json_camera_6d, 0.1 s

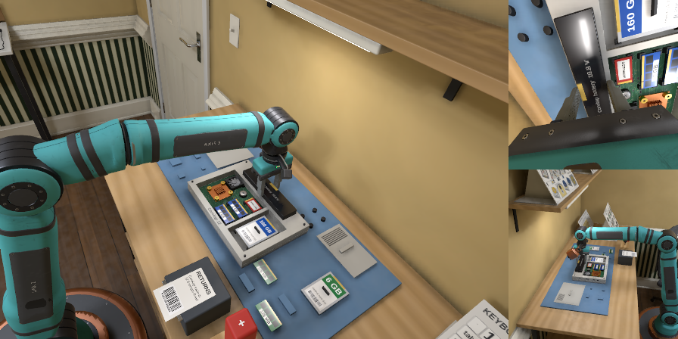R 44 56 951, -8 74 67, -83 32 -45, 50. Base. Camera 743, 8 -74 -67
{"arm": {"position": [0.044, 0.056, 0.951], "rotation": [0.550, 0.595, -0.586, -0.831, 0.324, -0.451], "gripper": 0.050}, "base": [0.000, 0.000, 0.000]}

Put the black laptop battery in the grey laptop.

{"arm": {"position": [0.044, 0.057, 0.951], "rotation": [0.551, 0.595, -0.585, -0.830, 0.322, -0.454], "gripper": 0.040}, "base": [0.000, 0.000, 0.000]}
